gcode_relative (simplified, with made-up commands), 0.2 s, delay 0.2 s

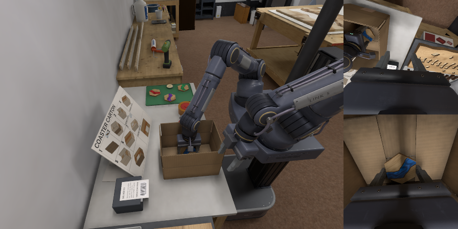R 452 109 850, 0 0 -100, 100 0 0, 82. L 356 305 1074, 26 4 -97, -16 99 0, 60. Base. Camera 557 619 1591, -4 -74 -68, -100 8 -3

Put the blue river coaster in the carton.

T1 G91 G1 X0.0 Y0.0 Z0.0 A0.0 B0.0 C0.0 S95.2
